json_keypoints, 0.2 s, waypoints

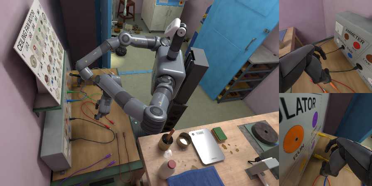R 667 24 56, 33 14 -93, 24 -97 -6, 18, tips 17 23 107, 26 71 108, 6 44 75, -13 40 67. L 439 327 171, 47 -5 -88, 31 -92 22, 18, tips 17 -22 108, 26 -70 109, 6 -44 75, -13 -40 67. Base. Camera 258 825 951, -5 -67 -74, -98 -9 16
{"right": {"points": [627.9, 6.9, 168.1, 662.8, 42.0, 57.1, 671.7, 5.1, 54.8], "thumb": [17.3, 22.7, 107.4], "index": [26.1, 70.5, 108.5], "middle": [5.6, 43.9, 75.0], "ring": [-13.1, 40.0, 66.9]}, "left": {"points": [382.6, 333.3, 276.6, 445.2, 309.7, 175.1, 433.3, 344.9, 166.8], "thumb": [17.1, -22.5, 107.5], "index": [26.1, -70.0, 109.4], "middle": [5.6, -43.9, 74.7], "ring": [-13.1, -40.1, 66.8]}, "base": [0.0, 0.0, 0.000]}

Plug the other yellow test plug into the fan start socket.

{"right": {"points": [626.5, 7.7, 164.1, 663.3, 41.7, 53.3, 672.8, 4.4, 51.8], "thumb": [16.8, 21.9, 108.2], "index": [26.3, 70.5, 108.5], "middle": [5.6, 43.9, 74.9], "ring": [-13.5, 40.3, 66.2]}, "left": {"points": [382.3, 333.1, 276.8, 444.9, 309.5, 175.4, 433.0, 344.7, 166.9], "thumb": [17.2, -22.2, 107.5], "index": [26.3, -70.1, 109.4], "middle": [5.6, -44.0, 74.6], "ring": [-13.5, -40.1, 66.9]}}
